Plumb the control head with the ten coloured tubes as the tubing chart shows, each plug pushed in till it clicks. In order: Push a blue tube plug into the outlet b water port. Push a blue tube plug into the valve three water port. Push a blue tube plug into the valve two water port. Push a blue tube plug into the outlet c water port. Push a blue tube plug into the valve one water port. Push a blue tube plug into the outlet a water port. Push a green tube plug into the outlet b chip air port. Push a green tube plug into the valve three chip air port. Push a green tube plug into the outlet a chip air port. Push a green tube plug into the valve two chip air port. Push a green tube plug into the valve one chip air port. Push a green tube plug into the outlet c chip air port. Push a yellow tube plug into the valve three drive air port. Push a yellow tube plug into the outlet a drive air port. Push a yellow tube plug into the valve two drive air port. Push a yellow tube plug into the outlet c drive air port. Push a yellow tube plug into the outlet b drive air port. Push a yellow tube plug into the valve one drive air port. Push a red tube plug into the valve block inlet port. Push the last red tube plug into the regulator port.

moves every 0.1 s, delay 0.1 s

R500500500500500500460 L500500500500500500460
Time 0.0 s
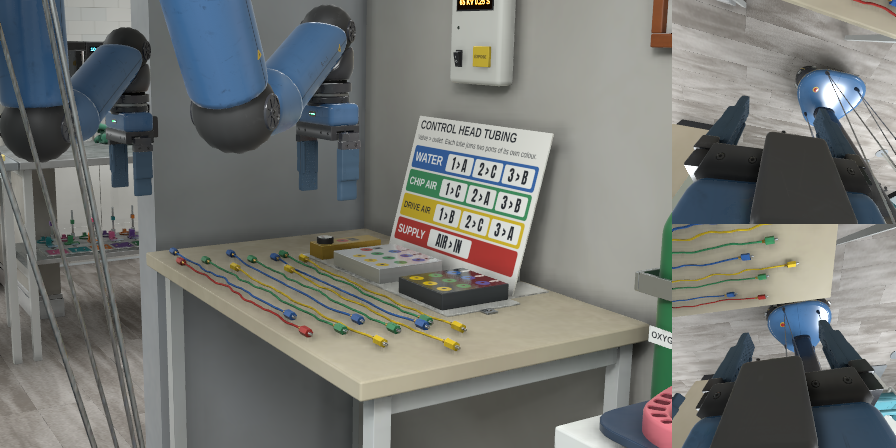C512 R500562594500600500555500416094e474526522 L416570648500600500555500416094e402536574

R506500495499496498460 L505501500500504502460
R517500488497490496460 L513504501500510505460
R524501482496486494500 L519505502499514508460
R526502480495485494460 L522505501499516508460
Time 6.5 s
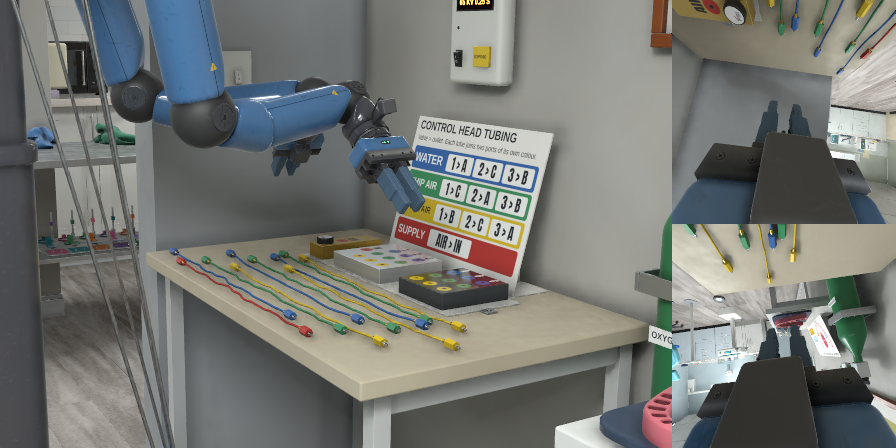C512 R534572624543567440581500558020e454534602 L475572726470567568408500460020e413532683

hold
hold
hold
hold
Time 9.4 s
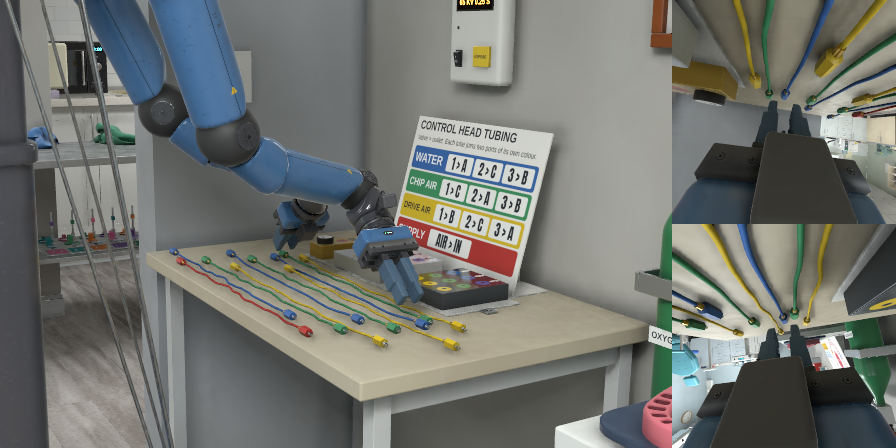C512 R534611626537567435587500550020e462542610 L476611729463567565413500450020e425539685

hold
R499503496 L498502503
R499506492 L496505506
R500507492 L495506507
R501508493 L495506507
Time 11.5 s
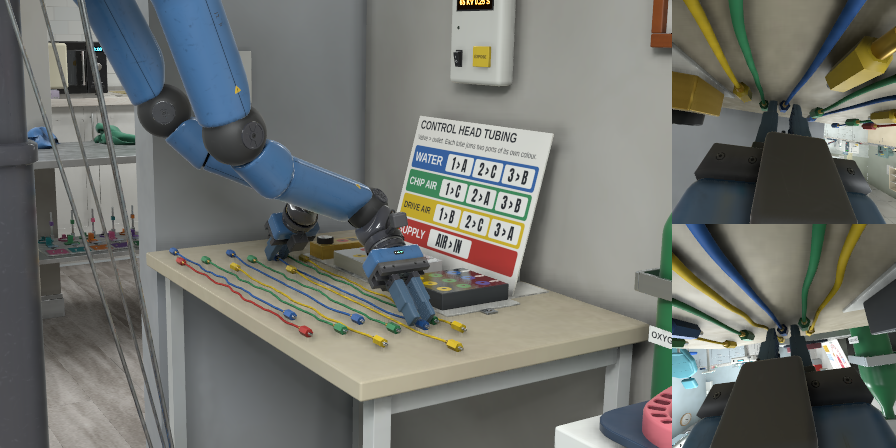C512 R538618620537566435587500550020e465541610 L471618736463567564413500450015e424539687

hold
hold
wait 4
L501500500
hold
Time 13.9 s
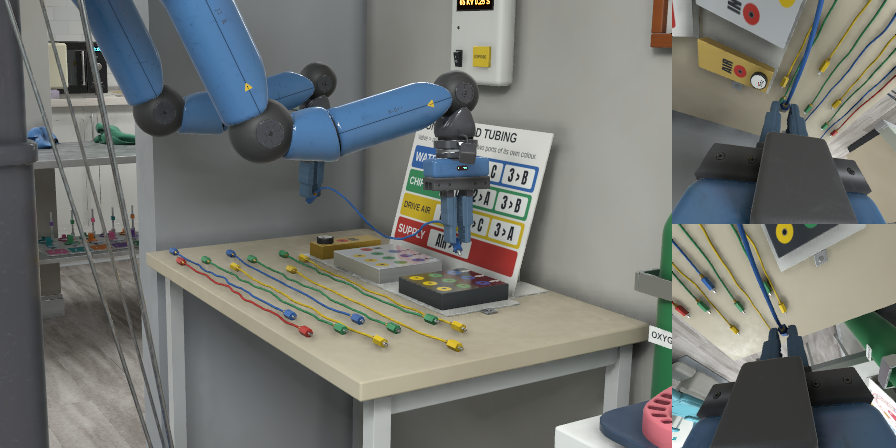C512 R553584622502600493598500522014e477539600 L491584729496600504432500427014e421539696

R508488506509516501500 L516489491494484493500
R507490507508517501500 L516490491495483494500
R505492508507517500500 L516492490497483495500
R504493509505517500500 L515493490498482495500
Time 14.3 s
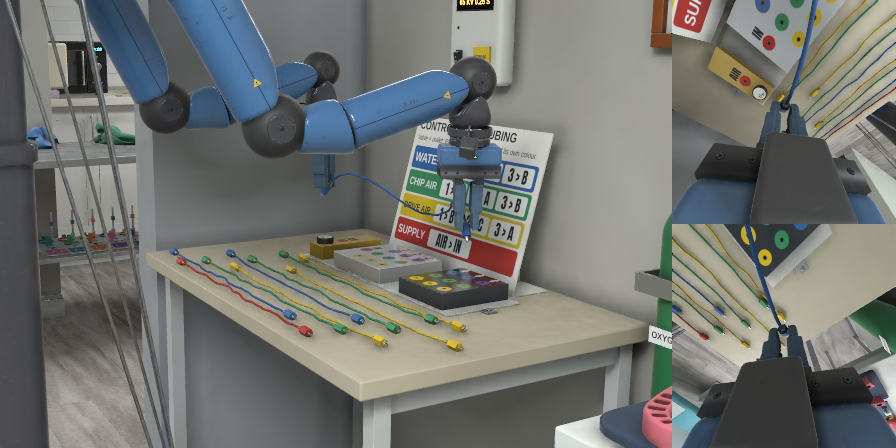C512 R556580625501600506600500496014e480537600 L499580725505600497453500412014e424538696

R504494511505518500500 L516494490498482495500
R504495513505518499500 L517495490498482495500
R504496515505518498500 L518497489498483495500
R503497517506517498500 L519498489498483493500
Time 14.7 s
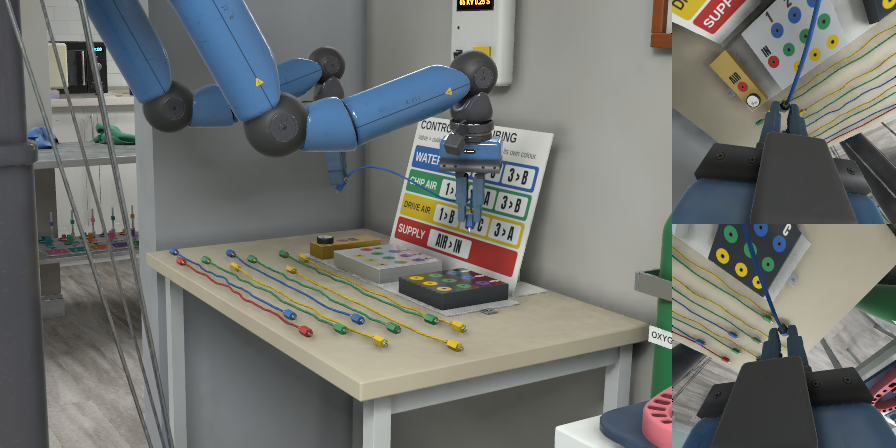C512 R558577631504599513595500469014e481537600 L506578720513599497479500402014e425538695

R503498520509516496500 L522498489499484491500
R504499524511514495500 L525499488499486488500
R506502526512511493500 L527502488499489485500
R507505527514509492500 L528505489500491484500
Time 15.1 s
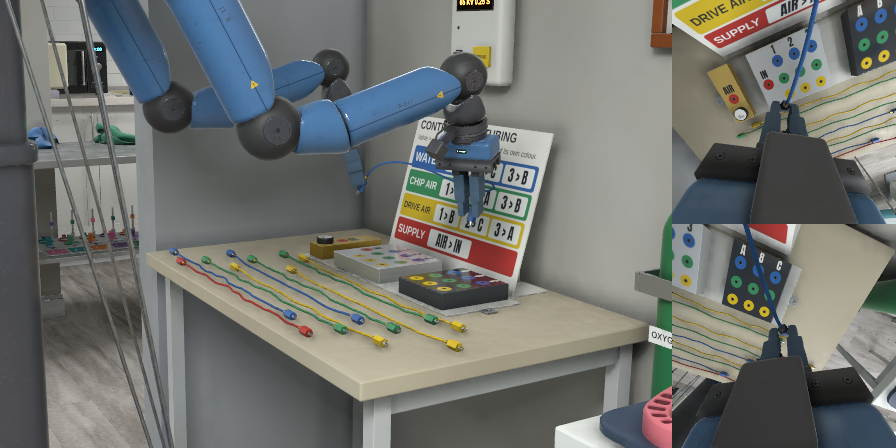C512 R560578641515595525586500449014e477539600 L517578715531595500500500400014e424538693

R507508527515506491500 L529508492501494482500
R508514526516504489500 L528514493501496481500
R509524525516502489500 L526524495501498481500
R510534522514501490500 L524533498501499482500
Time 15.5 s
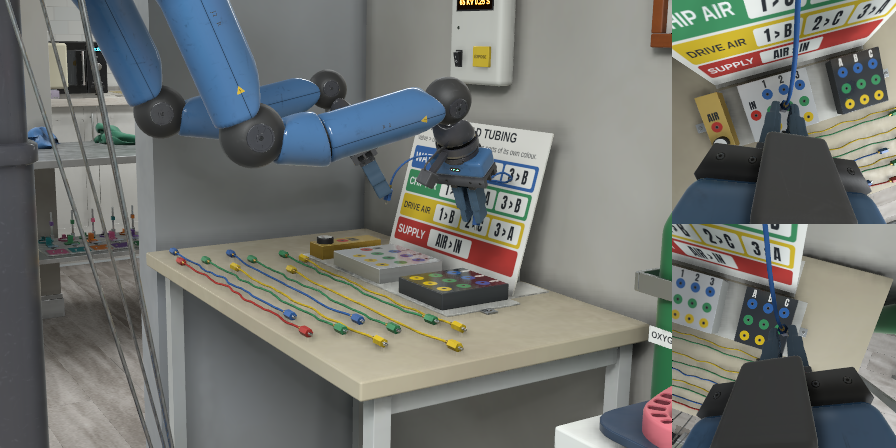C512 R564584653531584545582501443014e471541599 L530585712555584504507500400014e421540690

R509540515510501492500 L518539500501499487500
R507541509507501494500 L512541501501500491500
R504534504504500496500 L506533502501500495500
R502525500 L501524502501500498500
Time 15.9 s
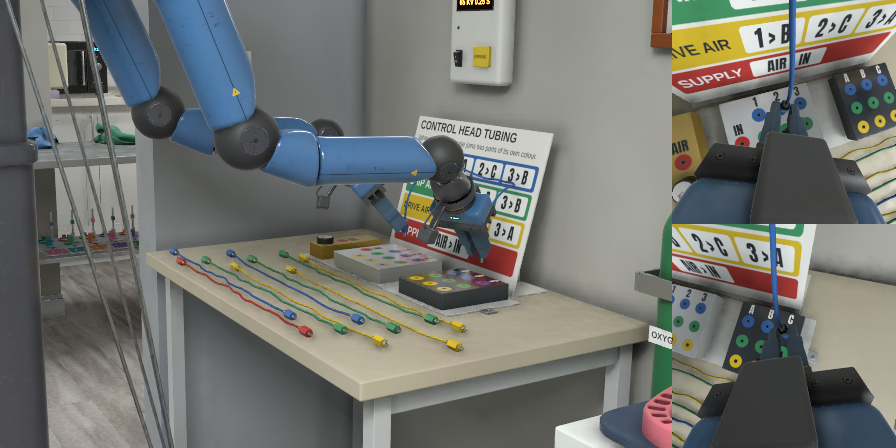C512 R567601658538575554582500442014e471541599 L536601712566575505509499400014e421540690

R500513499 L500513500
L499505500
R499500500500500500500
hold
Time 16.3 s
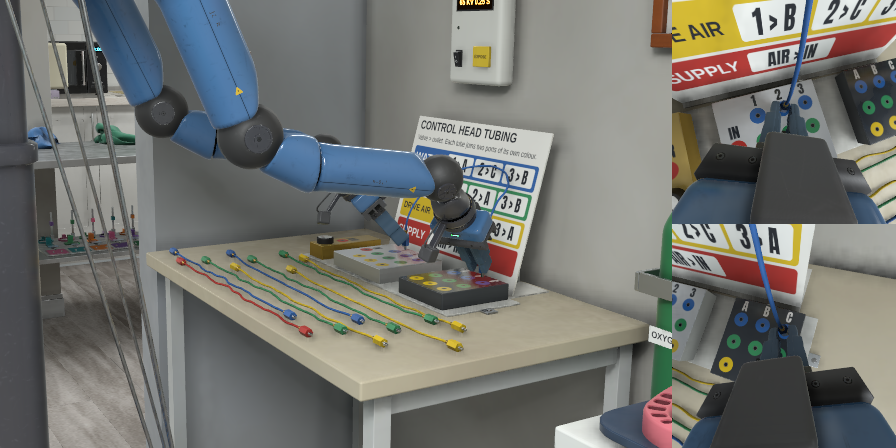C512 R567604658538575554582500442014e471541599 L536605712566575505508500400014e422540690

hold
R501503501 L502503500
R501505502500500501500 L503506500
R500505502 L502506500
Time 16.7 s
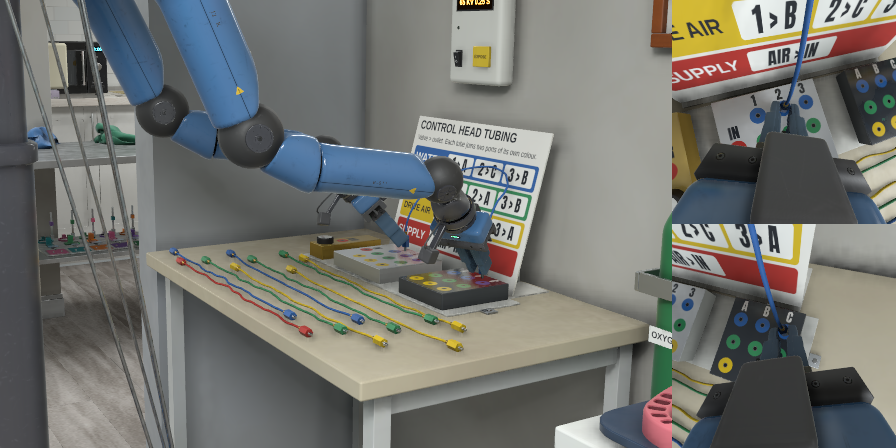C512 R567606658538575554582501442014e472541599 L537606712566575505508500400014e423539691

R500503501 L500505500
R500504500 L499504500
R500505500 L499505500
R500507500 L499508500
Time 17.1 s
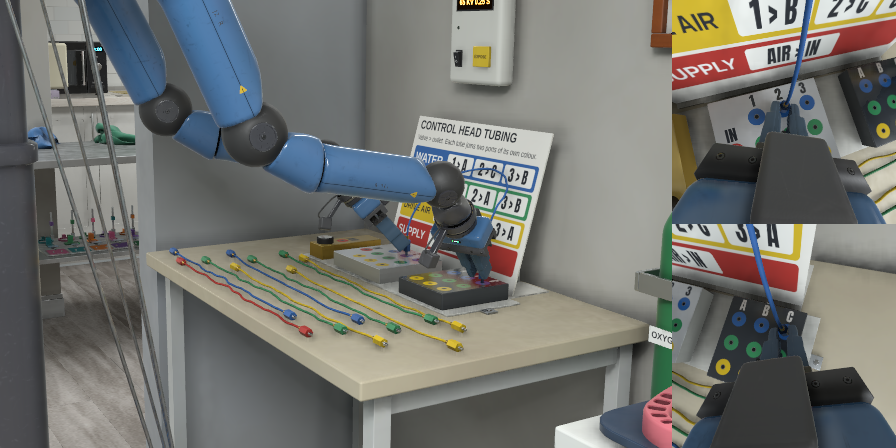C512 R567607658538575555582501442014e473540600 L537608712567574505508500400014e424539691

R500509500500500500500 L499510500
R500511500 L500512500500500501500
R500514500 L500514500
R499515500 L500515500
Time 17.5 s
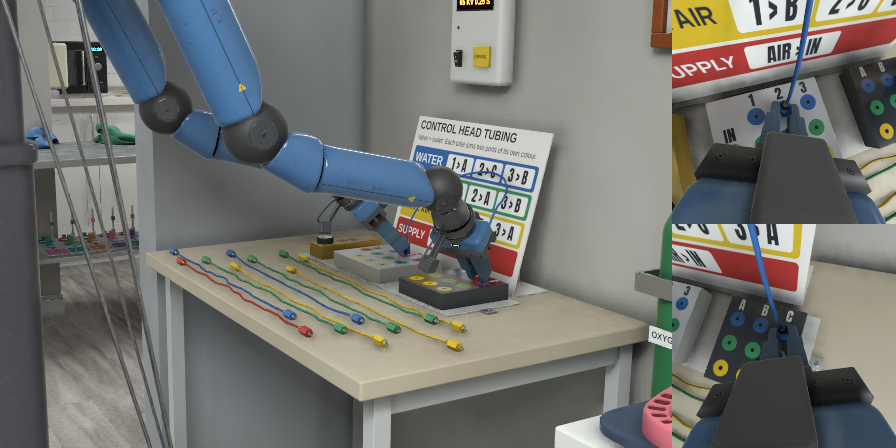C512 R567608658539573556582500442014e474540600 L537609712568573506508500400014e425538691

R499515500 L499515500
R499512500
hold
R499508499 L499509500
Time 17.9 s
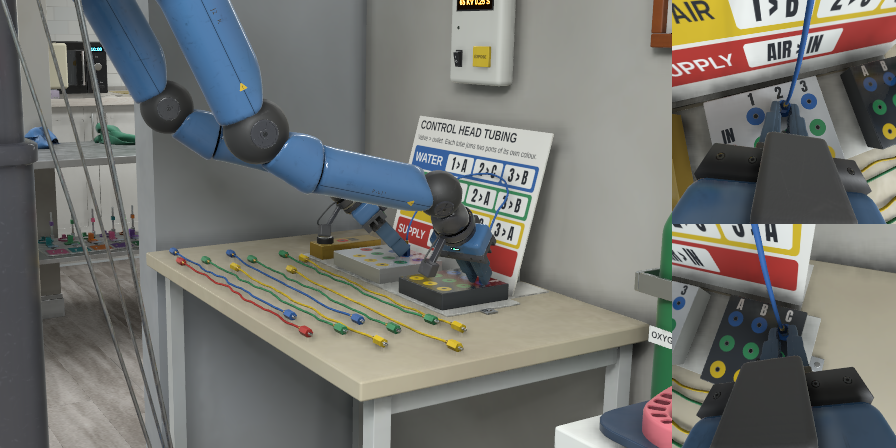C512 R568609658540573556582500442014e475540600 L537610712568573506508500400014e426538691

R498504499 L499505500
R498501499 L499502500
R499498500 L499499500
hold
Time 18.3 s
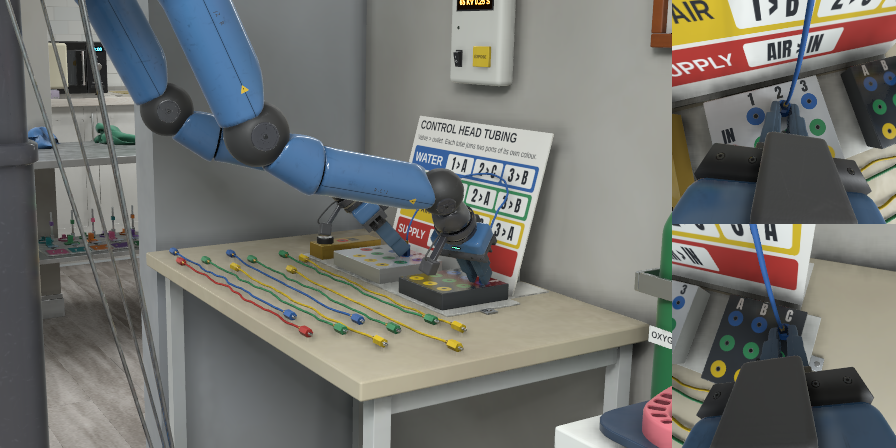C512 R568609658538575555582501442014e474540600 L537610712567574505508500400014e425539691

L500498500
hold
hold
R499499499 L500500500
R499501500501500500512 L500501500500500499512
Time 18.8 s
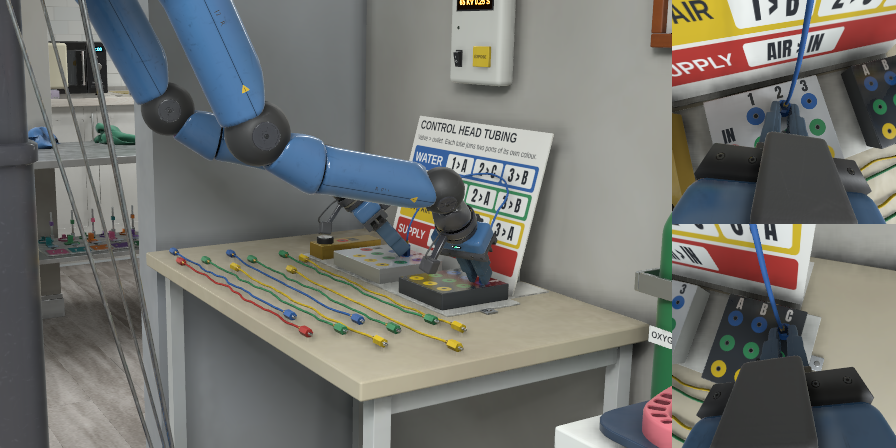C512 R568609658538575554582501442014e474540600 L537610712566575505508500400014e425538691

hold
hold
hold
hold
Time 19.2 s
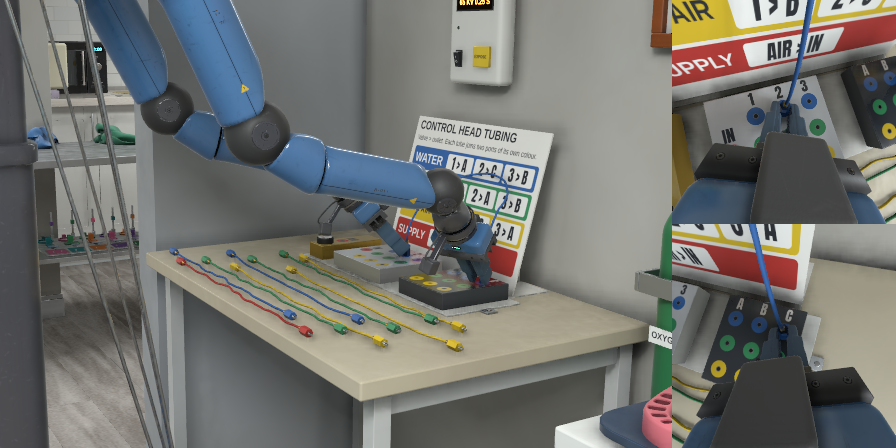C512 R567610658538574555582501442026e474540600 L537610712567574505508500400025e425538691

hold
R500500500
L500501500
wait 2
R494497492 L490498500
R489493484499499500494 L480494499500501501494
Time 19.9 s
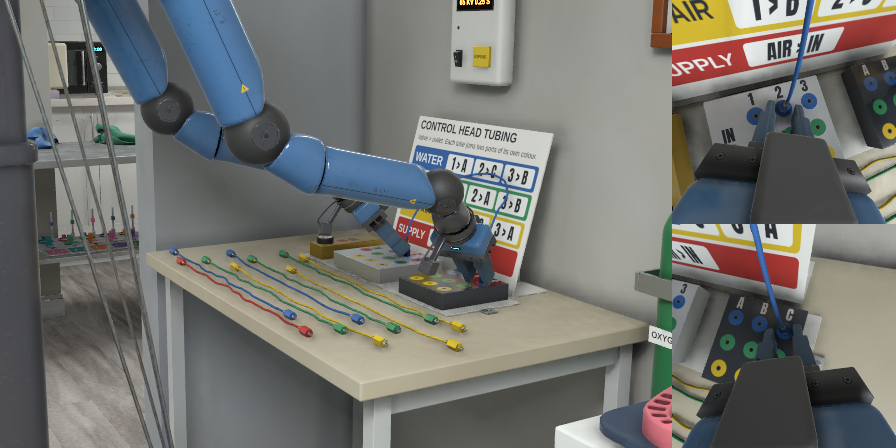C512 R566609657538575555582501442026e472541599 L535610712567574505508500400026e423539690

R486491483495497500500 L474491500503503505500
R485491486490495500500 L473491502506506509500
R484494488486493501500 L473493504507507512500
R485495490485492501500 L473495506507508514500
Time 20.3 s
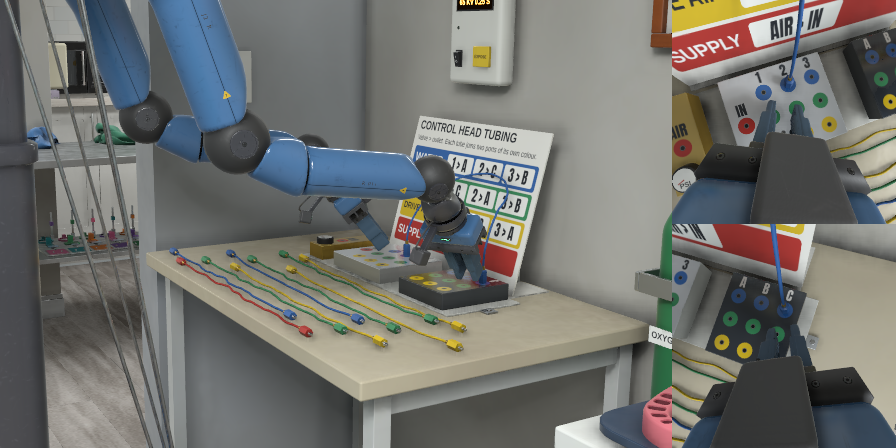C512 R560606650534582547586494449020e466543597 L523606713558581506500507400020e414543689

R484497491484491501500 L473496508507509515500
R483497491484491501500 L472497508508509515500
R482497492484492501500 L473497508508508514500
R481497492484492501500 L473498508508508514500
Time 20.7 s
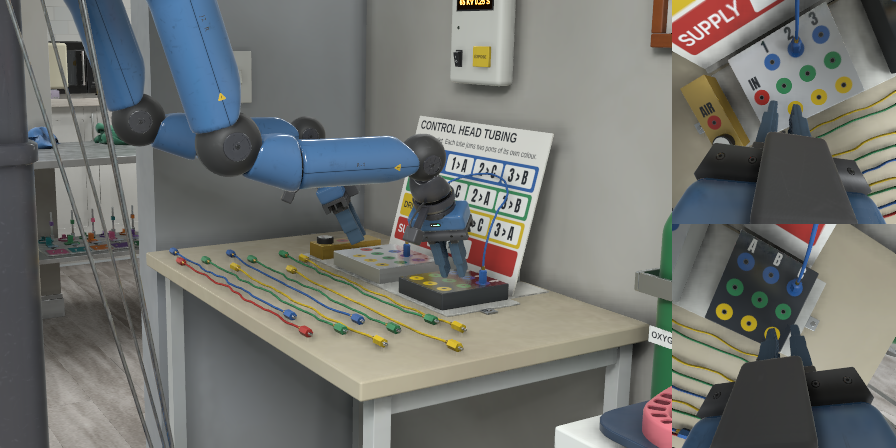C512 R552604646528591530591484463020e463544597 L511605716540591509485517403020e411544688

R481498492484491501500 L472498509508509515500
R481499492484491501500 L472499509507509515500
R481499493484492501500 L473500509507508515500
R481499493484492501500 L473500509508508515500
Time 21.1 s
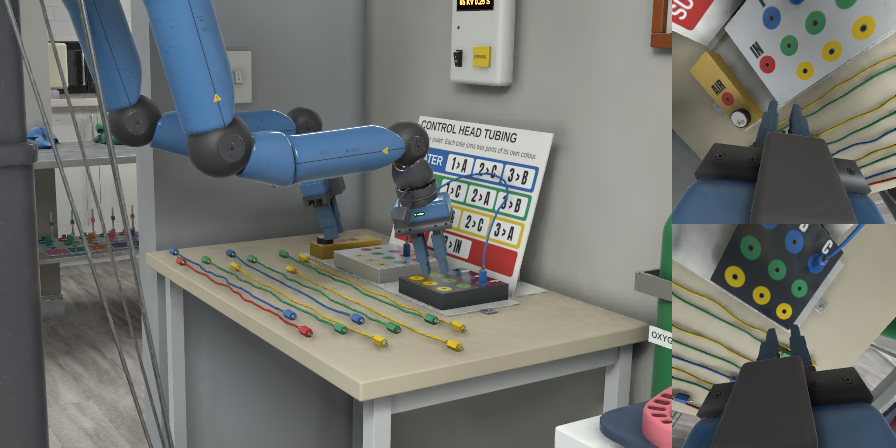C512 R544603643524597510595478480020e460544598 L499604720521596516468522408020e410544688

R481500493484491501500 L474499509508509514500
R481500494484491501500 L473500509508509514500
R481500494484492501500 L473501510508508514500
R480501494484492501500 L473501510508508514500
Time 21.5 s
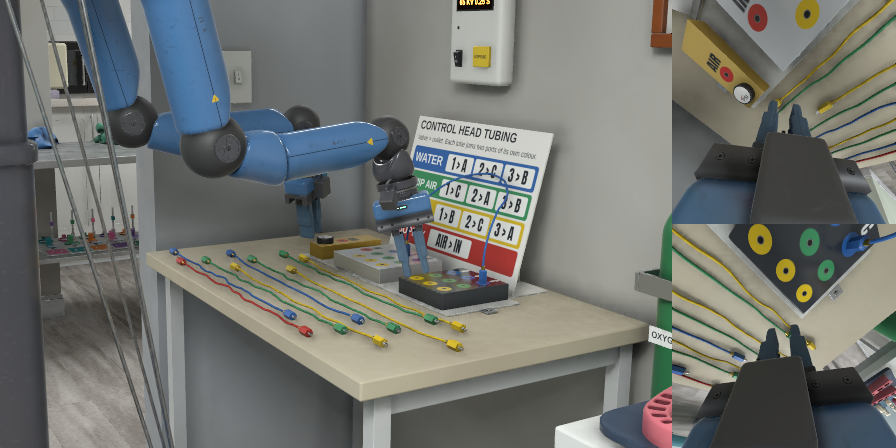C512 R535603640523597489597477498020e457545599 L487604724503597526451524416020e408544687

R480502494484491501500 L473501510507508514500
R481502494484491501500 L474502509507508514500
R481503494484492501500 L474502509508509515500
R480503495484492501500 L473502510508509515500
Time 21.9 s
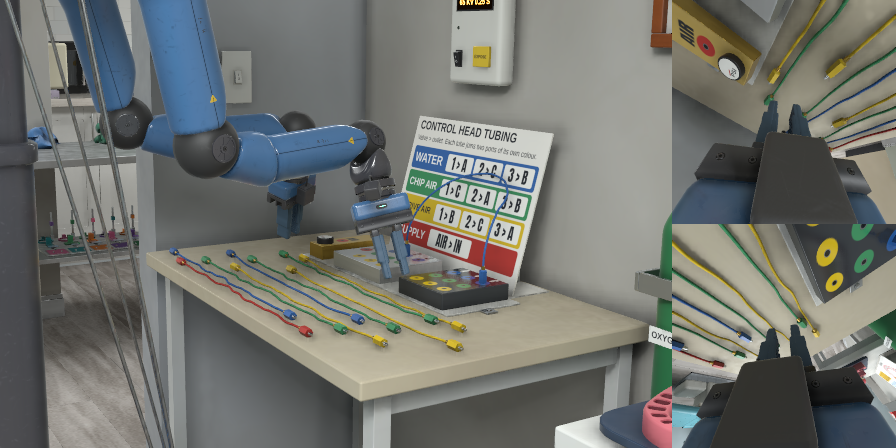C512 R527604637525592469596480517020e454545600 L475605728487592537435521427020e406545686

R480504495484492501500 L473503510508508514500
R481504495484492501500 L473504509508508514500
R481505494484491501500 L474504510508509514500
R481506495484491501500 L474505510507509514500
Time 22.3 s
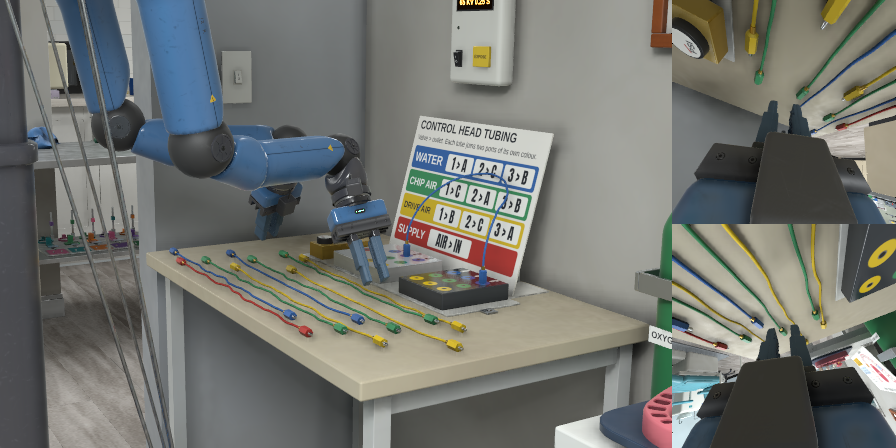C512 R518606635529582451593487534020e452545602 L464607733474582551423513438020e402546685

R482507495484492501500 L474507510507508514500
R483507496485492501500 L475507509508508513500
R485508496487493501500 L478507508507507511500
R488508497491495501500 L482507507505505509500
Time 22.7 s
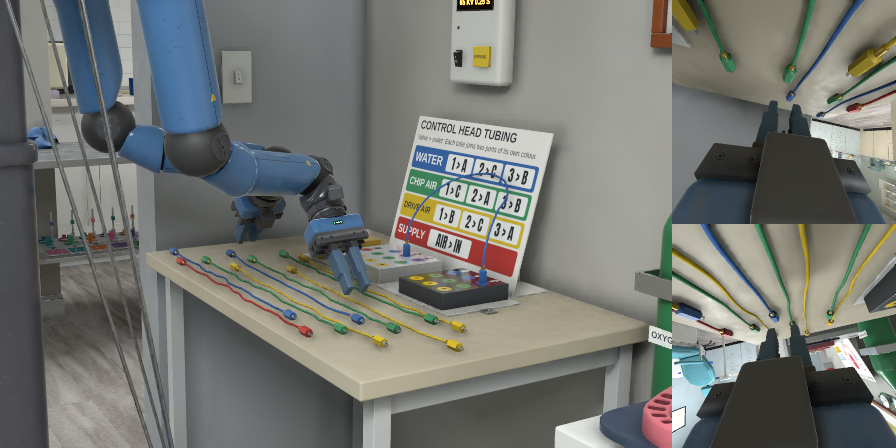C512 R511610633535569437588497547020e451545604 L453610737466570562414503449020e398546684

R493505499495498501500 L490504504503503505500
L496501501
R500500500500500500500
L500500500
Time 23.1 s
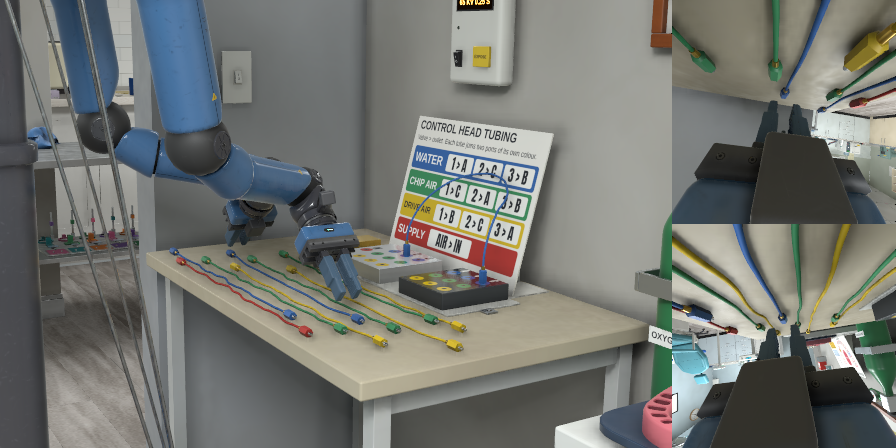C512 R509611633536567435587500549020e451545605 L450611738464567565413501451020e397546684

hold
hold
R503508491 L496508507
R507516483 L493516514500500501500
R508516483 L493516514
